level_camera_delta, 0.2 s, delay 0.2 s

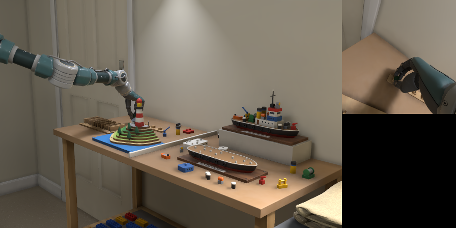R -181 438 1960, -2 100 1, 74 0 68, 7, tips 15 36 124, 24 60 125, 6 56 125, -9 40 60, -21 39 54. Base. Camera 1279, 0 21 98, 100 0 0

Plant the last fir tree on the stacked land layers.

R499459497500498500493t500513496i498493497m500493497r499501497l500501497 B500500500
